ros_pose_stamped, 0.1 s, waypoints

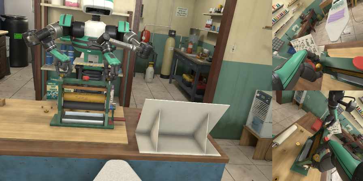R 545 -129 278, 1 -1 -100, 7 100 -1, 20, tips 18 29 124, 24 63 125, 7 65 125, -10 41 58, -22 41 52. L 544 121 280, 1 -1 -100, -79 -61 0, 23, tips 14 -27 125, 24 -64 125, 6 -65 125, -10 -41 58, -22 -41 52. Base. Camera 1789 89 630, -94 14 -31, 11 99 12
right_pose: {position: {x: 0.5448, y: -0.1288, z: 0.2784}, orientation: {x: 0.037, y: 0.999, z: -0.005, w: 0.007}}
right_gripper: {position: 0.0203}
right_thumb: {thumb_x: 0.0179, thumb_y: 0.0288, thumb_z: 0.1243}
right_index: {index_x: 0.0238, index_y: 0.0634, index_z: 0.1249}
right_middle: {middle_x: 0.0066, middle_y: 0.0647, middle_z: 0.1248}
right_ring: {ring_x: -0.0098, ring_y: 0.0414, ring_z: 0.0575}
right_little: {little_x: -0.0217, little_y: 0.0412, little_z: 0.0521}
left_pose: {position: {x: 0.5442, y: 0.1208, z: 0.2798}, orientation: {x: 0.898, y: -0.439, z: 0.007, w: 0.001}}
left_gripper: {position: 0.0226}
left_thumb: {thumb_x: 0.0143, thumb_y: -0.0272, thumb_z: 0.1246}
left_index: {index_x: 0.0237, index_y: -0.0644, index_z: 0.1254}
left_middle: {middle_x: 0.0062, middle_y: -0.0652, middle_z: 0.1252}
left_ring: {ring_x: -0.0096, ring_y: -0.0412, ring_z: 0.0576}
left_little: {little_x: -0.0218, little_y: -0.0406, little_z: 0.0522}
base: {forward: 0.0000, left: 0.0000, turn_left: 0.000}

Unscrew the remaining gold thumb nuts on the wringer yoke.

right_pose: {position: {x: 0.5463, y: -0.1284, z: 0.2768}, orientation: {x: -0.014, y: 1.000, z: -0.004, w: 0.005}}
right_gripper: {position: 0.0245}
right_thumb: {thumb_x: 0.0173, thumb_y: 0.0265, thumb_z: 0.1243}
right_index: {index_x: 0.0236, index_y: 0.0644, index_z: 0.1247}
right_middle: {middle_x: 0.0066, middle_y: 0.0677, middle_z: 0.1247}
right_ring: {ring_x: -0.0094, ring_y: 0.0410, ring_z: 0.0580}
right_little: {little_x: -0.0211, little_y: 0.0407, little_z: 0.0520}
left_pose: {position: {x: 0.5445, y: 0.1211, z: 0.2792}, orientation: {x: 0.919, y: -0.394, z: 0.002, w: 0.000}}
left_gripper: {position: 0.0275}
left_thumb: {thumb_x: 0.0153, thumb_y: -0.0251, thumb_z: 0.1247}
left_index: {index_x: 0.0236, index_y: -0.0679, index_z: 0.1254}
left_middle: {middle_x: 0.0062, middle_y: -0.0687, middle_z: 0.1252}
left_ring: {ring_x: -0.0097, ring_y: -0.0409, ring_z: 0.0573}
left_little: {little_x: -0.0211, little_y: -0.0404, little_z: 0.0520}
base: {forward: 0.0002, left: -0.0002, turn_left: 0.000}
